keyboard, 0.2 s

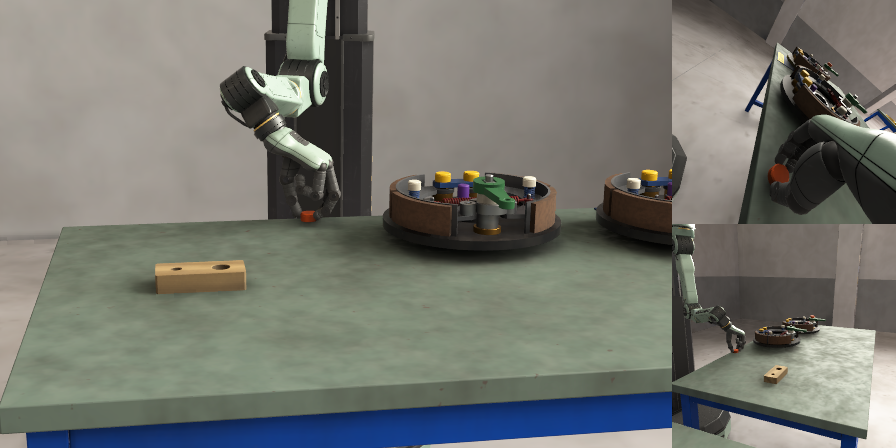R -51 502 1987, 0 100 -1, 98 0 -21, 25, tips 20 34 148, 31 78 150, 8 78 149, -13 49 74. Base. Camera 1349, 0 26 97, 100 0 0

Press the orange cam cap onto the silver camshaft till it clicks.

> d1 r19 x15 middle 0 -1 1 ring 0 0 -3
